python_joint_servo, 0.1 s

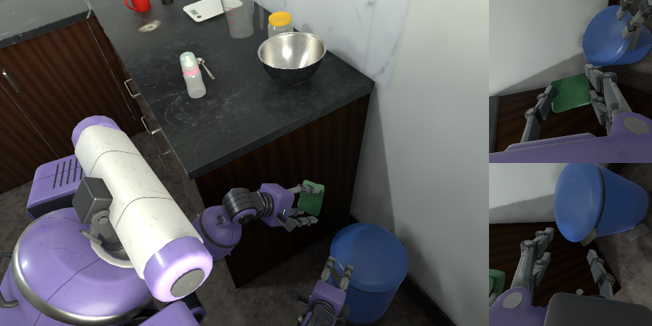R joints 34 18 -7 111 -150 46 -104, 603 -51 451, 67 49 -56, -53 -22 -82, 76. L joints 46 4 -6 137 -15 -87 118, 615 102 645, 80 0 -60, -57 -29 -77, 67. Torso joints 153. Camera 281 -356 1475, 23 63 -75, 87 -47 -13
right.servo_j([0.585, 0.318, -0.118, 1.939, -2.615, 0.795, -1.815])
right.gripper.move(0.076)
left.servo_j([0.801, 0.062, -0.107, 2.389, -0.262, -1.514, 2.067])
left.gripper.move(0.067)
torso.move(0.153)

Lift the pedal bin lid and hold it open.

right.servo_j([0.588, 0.301, -0.155, 1.796, -2.590, 0.649, -1.874])
left.servo_j([0.798, 0.062, -0.107, 2.387, -0.261, -1.510, 2.068])
left.gripper.move(0.066)
